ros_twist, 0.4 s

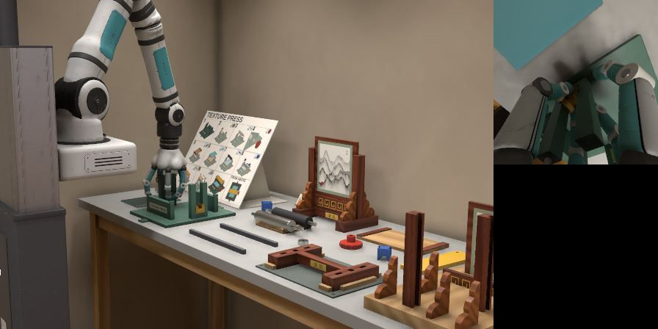R 384 150 44, -1 6 -100, 9 -99 -6, 18, tips 0 -21 147, 48 -15 147, 8 13 144, -8 13 145, -50 -16 147. Base. Camera -562 -1677 494, 55 82 -17, 83 -56 0

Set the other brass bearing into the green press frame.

twist: {linear: {x: -0.001, y: -0.001, z: -0.010}, angular: {x: 0.00, y: 0.00, z: 0.00}}
gripper: {position: 0.003}
thumb: {thumb_x: 0.000, thumb_y: -0.021, thumb_z: 0.008}
index: {index_x: 0.014, index_y: -0.005, index_z: -0.001}
middle: {middle_x: 0.004, middle_y: 0.020, middle_z: 0.004}
ring: {ring_x: -0.007, ring_y: 0.021, ring_z: 0.006}
little: {little_x: -0.012, little_y: -0.004, little_z: -0.001}
cmd_vel: {linear: {x: 0.000, y: 0.000}, angular: {z: 0.000}}
